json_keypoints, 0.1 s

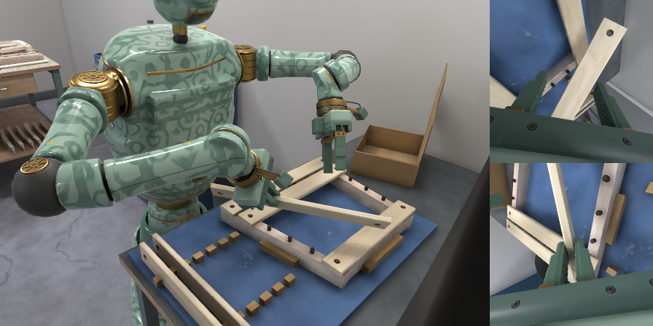R 489 -70 167, 4 64 -77, 39 -72 -57, 11. L 540 84 204, 43 -41 -81, 64 -50 59, 64. Base. Camera 867 -571 605, -59 64 -49, 72 69 2
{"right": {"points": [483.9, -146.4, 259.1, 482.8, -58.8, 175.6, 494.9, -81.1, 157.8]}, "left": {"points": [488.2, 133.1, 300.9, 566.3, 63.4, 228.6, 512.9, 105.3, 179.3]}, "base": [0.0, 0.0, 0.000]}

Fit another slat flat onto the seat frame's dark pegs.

{"right": {"points": [502.3, -135.6, 259.2, 492.9, -44.2, 181.5, 501.6, -56.6, 168.4]}, "left": {"points": [469.4, 137.4, 310.9, 545.9, 57.8, 247.8, 500.6, 102.1, 192.8]}, "base": [0.1, 0.1, 0.000]}
